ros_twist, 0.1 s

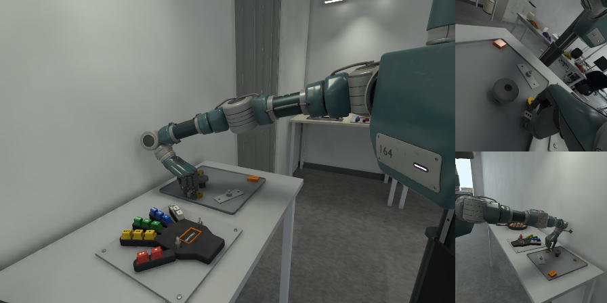R 542 -359 23, -7 2 -100, -92 39 7, 7, tips 15 31 124, 16 63 126, 6 43 74, -10 40 66, -21 39 59. Base. Camera 385 355 407, 2 -95 -31, -100 -1 -3

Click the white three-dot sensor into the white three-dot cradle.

twist: {linear: {x: 0.000, y: 0.000, z: 0.000}, angular: {x: 0.00, y: 0.00, z: 0.00}}
gripper: {position: 0.004}
thumb: {thumb_x: -0.003, thumb_y: 0.038, thumb_z: -0.005}
index: {index_x: 0.001, index_y: -0.043, index_z: 0.000}
middle: {middle_x: 0.000, middle_y: 0.000, middle_z: 0.000}
ring: {ring_x: 0.000, ring_y: 0.000, ring_z: 0.000}
little: {little_x: 0.000, little_y: 0.000, little_z: 0.000}
cmd_vel: {linear: {x: 0.000, y: 0.000}, angular: {z: 0.00}}
